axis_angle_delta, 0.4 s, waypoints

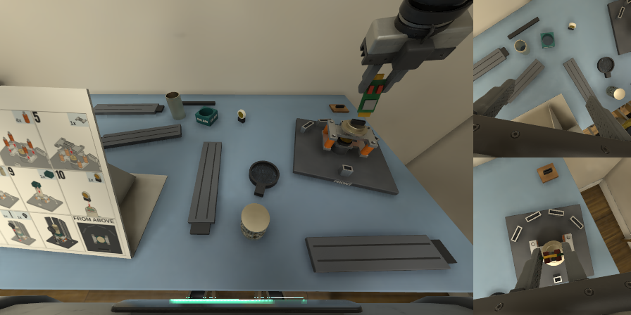R 454 -297 202, 31 -24 -92, -25 -95 17, 31. L 464 197 361, 18 -18 -97, -71 -70 0, 110. Base. Head 0 50. Camera 117 0 362, 64 0 -77, 0 -100 0

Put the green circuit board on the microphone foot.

right position: 0.0 0.0 -0.2; rotation: 0.58 -0.08 0.81 0.1; gripper: 2.6
left position: 0.0 0.0 0.0
base: 0.0 0.0 0.0
